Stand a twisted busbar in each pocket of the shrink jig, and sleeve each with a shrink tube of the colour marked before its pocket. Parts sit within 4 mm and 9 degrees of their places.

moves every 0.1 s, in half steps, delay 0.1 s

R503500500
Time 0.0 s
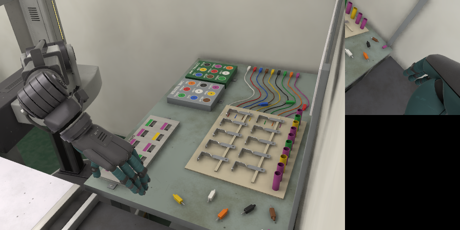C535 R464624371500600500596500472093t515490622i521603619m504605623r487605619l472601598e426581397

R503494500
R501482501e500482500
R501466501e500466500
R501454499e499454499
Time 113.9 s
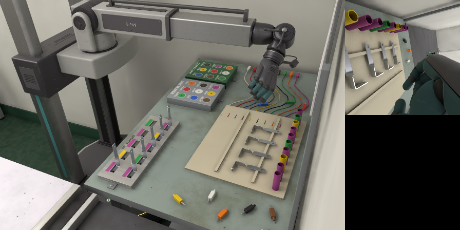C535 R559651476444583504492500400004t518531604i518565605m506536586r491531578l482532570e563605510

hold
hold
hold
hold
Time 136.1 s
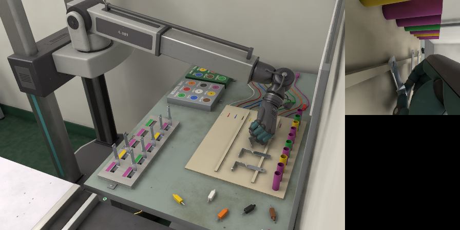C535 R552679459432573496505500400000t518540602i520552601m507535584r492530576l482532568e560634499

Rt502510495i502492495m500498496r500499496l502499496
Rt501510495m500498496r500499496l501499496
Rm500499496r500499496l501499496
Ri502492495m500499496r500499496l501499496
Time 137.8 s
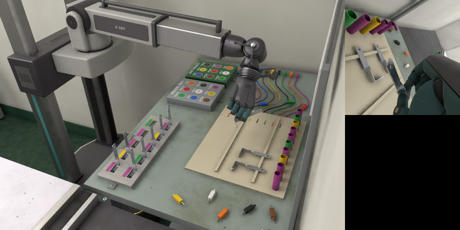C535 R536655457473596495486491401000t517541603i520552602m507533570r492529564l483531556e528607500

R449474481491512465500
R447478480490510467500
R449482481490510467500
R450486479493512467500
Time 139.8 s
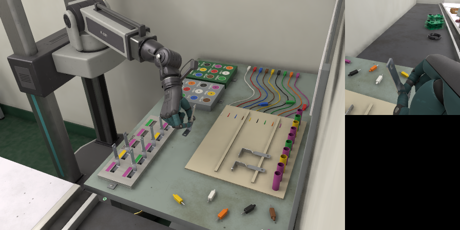C535 R503649442551581471452499413000t517541603i520552602m507533570r492528564l483531556e471609501

B487500500
B473500499
R496496502 B460500499
B450500499
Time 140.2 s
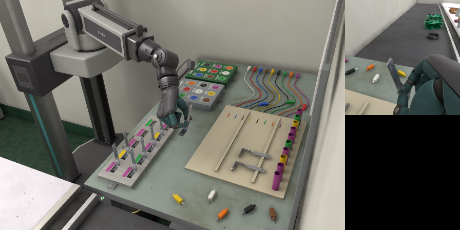C535 R496650445551581471451499413000t517541603i520552602m507533570r492528564l483531556e462609506

B444500499
B441500499
B441500499
B446500499
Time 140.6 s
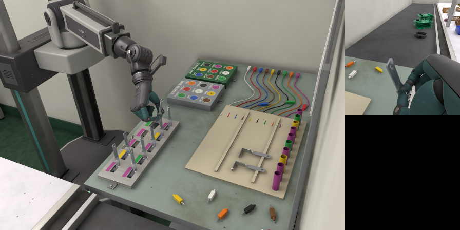C535 R473650456551581470451499413000t517541603i520552602m507533570r492528564l483531556e439609517

B454500499
B465500499
B478500500
B491500500
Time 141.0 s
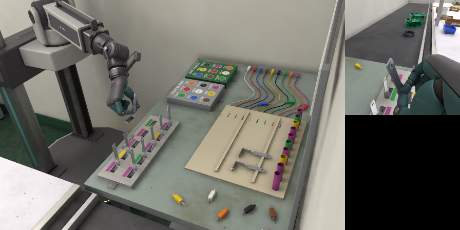C535 R455649465551581470451499413000t517541603i520552602m507533570r492528564l483531556e425609523

hold
hold
hold
R500502500
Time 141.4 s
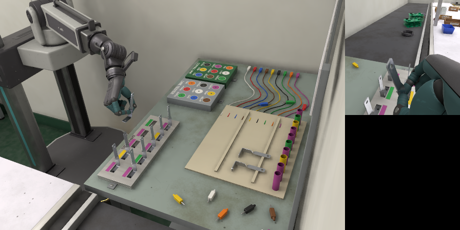C535 R455650465551581470451499413000t517541603i520552602m507533570r492528564l483531556e424609524

R504524498
R507548498499498502500
R508568499
R510578500500498503500
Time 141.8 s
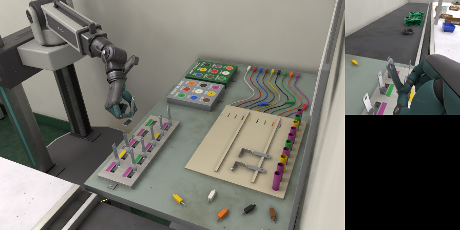C535 R456657464551581470452498412000t517541603i520552602m507533570r492528564l483531556e425617523

R510572500500498503500
R508556499499498502500
R506536499
R503520500
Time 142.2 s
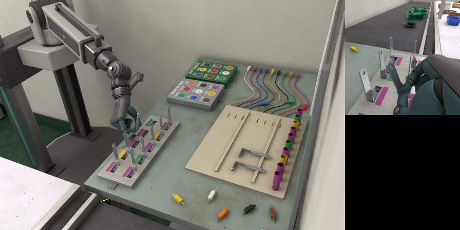C535 R458671464550581470453497412000t517541603i520552602m507533570r492528564l483531556e427627523

R501510498
R501504498
hold
hold
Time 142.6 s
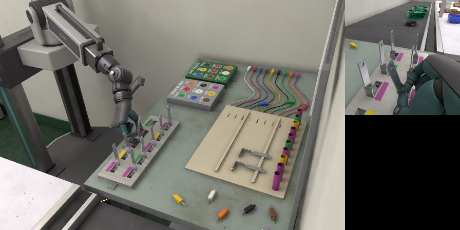C535 R458673464550581470453497412000t517541603i520552602m507533570r492528564l483531556e427628523

R502506501502500501500
R502514501
R501514498
R501510498
R504506498
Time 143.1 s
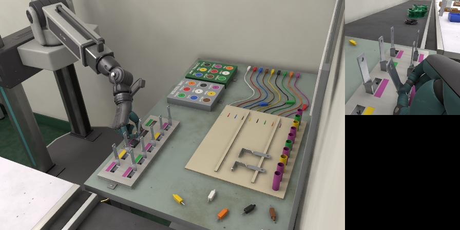C535 R458675465550582471453497412000t517541603i520552602m507533570r492528564l483531556e427630522

hold
R505502496
R505502496
R504502498
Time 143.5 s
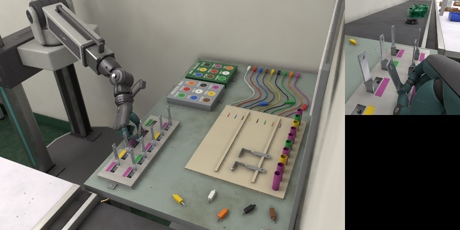C535 R459676464550582471453497412000t517541603i520552602m507533570r492528564l483531556e428631522

R503504502
R504504505498500499500
R502502507500500497500
R502502504505502494500
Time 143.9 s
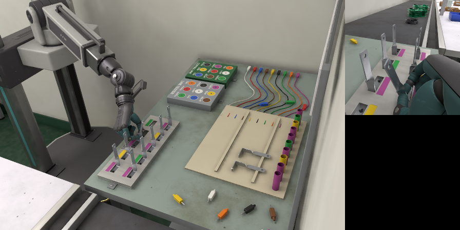C535 R459676465550581470453497412000t517541603i520552602m507533570r492528564l483531556e428631523

R500504500510504490500
R498504499512502487500
R497504498512502487500
R494504498512502494500
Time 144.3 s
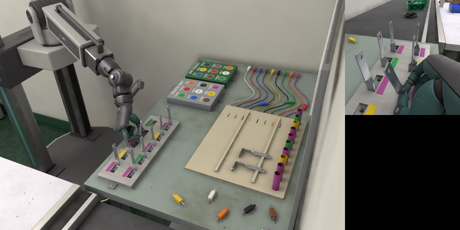C535 R459677465556579475451507413000t517541603i520553602m507533570r492528564l483531556e426630521

R494504498510502500500
R496502499506500502500
hold
R500502500
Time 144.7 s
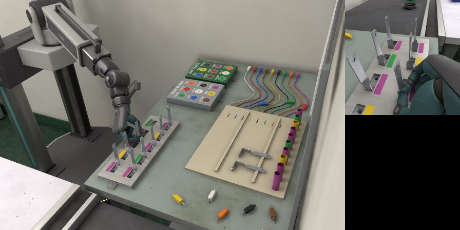C535 R458677465557580479451513414000t518541603i520552602m507533570r492528564l483531556e425629519

hold
Rt502507496i502493496
Rt501503499i501498499r500500499
Rt500499500i500501500r500501500
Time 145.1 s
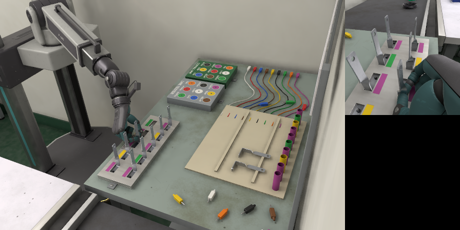C535 R458677465557580479451513414000t518540603i520552602m507533570r493529564l483531556e425629519

Rr499500500
Rt500499499i500501500r500499500
Rt500499500i500501500r500500499
R501500498t500497501i499503501r500500499
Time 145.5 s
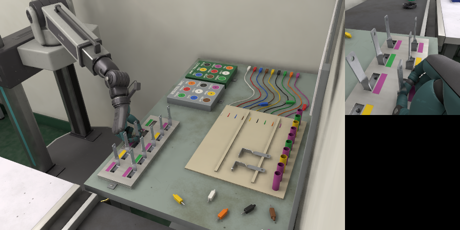C535 R458678465557580479451513414000t518539603i520554602m507533570r492528565l483531556e425629519

Rt499493501i498509502m500500505r500500503l500499504
Rt500491501i498510502m500501508l499500505
Rt500494501m500502511r499502508l499500509
Rt500499500m500502508r499501506l500500506
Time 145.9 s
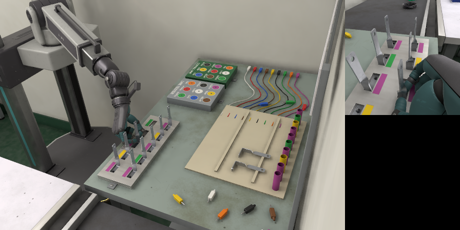C535 R458677465557580479451513414004t517530605i518564604m507533578r492529569l482531562e425629519

Rm499502505l500500506
R500498500t500501499m499501503r500501503l500500504
R493488502m500501503r500501503l500501504
R484478505m500501503r500501503
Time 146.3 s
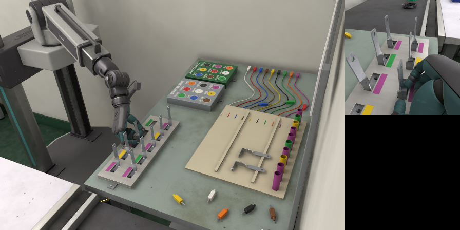C535 R457676465557580479451513414004t517531604i518565605m506535583r492530575l482531568e424628519

R481474505m500501503r499501502l500501502
R484476505l500501502
R492486504l500501502
hold
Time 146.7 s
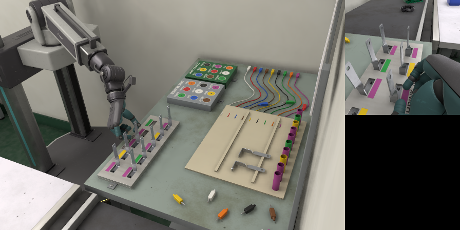C535 R453672466557580479451513414004t517531604i518565605m506536586r491531578l482532570e421624521

hold
hold
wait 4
R501472498
R503440500
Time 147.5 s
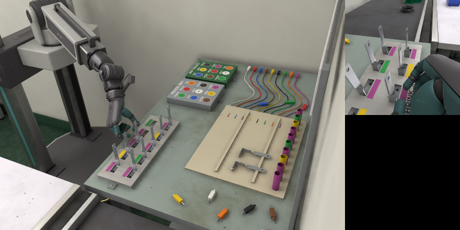C535 R453671467557580479451513414004t517531604i518565605m506536586r491531578l482532570e421622521

R504424501500500503500
R510422500501498508500
R520438500502494514500
R529462502503490522500
